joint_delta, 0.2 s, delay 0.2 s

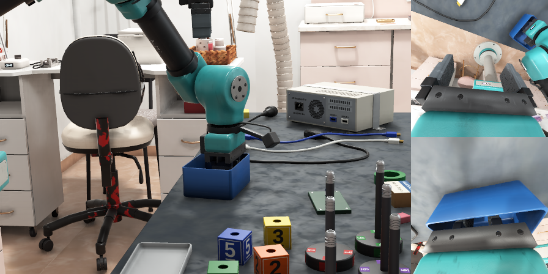R joints -25 62 91 -29 40 70, 648 45 16, 0 0 -100, -34 -94 0, 27. L joints -9 25 98 -22 62 21, 604 273 296, 0 0 -100, 0 -100 0, 94. Camera 650 -1256 411, -3 97 -23, 100 2 -4

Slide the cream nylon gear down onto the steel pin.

R491476500517525488488
